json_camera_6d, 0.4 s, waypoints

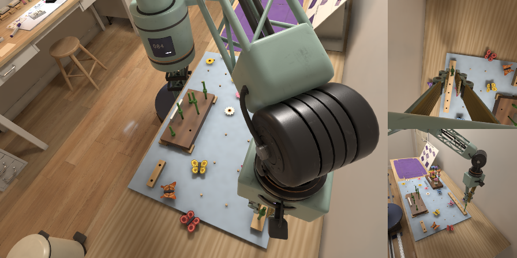R 167 184 502, 15 53 83, -90 -27 33, 19. Base. Camera 1531, -15 -53 -83
{"arm": {"position": [0.167, 0.184, 0.502], "rotation": [-0.398, 0.806, -0.439, -0.905, -0.265, 0.333], "gripper": 0.019}, "base": [0.000, 0.000, 0.000]}

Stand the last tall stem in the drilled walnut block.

{"arm": {"position": [0.166, 0.182, 0.498], "rotation": [-0.398, 0.806, -0.439, -0.905, -0.265, 0.333], "gripper": 0.007}, "base": [0.000, 0.000, 0.000]}
